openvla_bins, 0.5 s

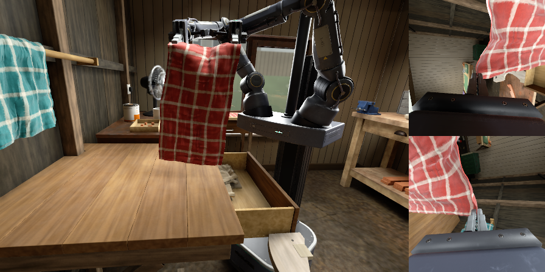R -101 -322 661, -11 63 -77, -1 -78 -63, 2. L 104 -315 652, -11 62 -77, 1 78 63, 2. Base. Camera 1156, 4 -96 -28

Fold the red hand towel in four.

123 125 140 133 96 118 0 122 117 165 135 97 120 0 128 128 128
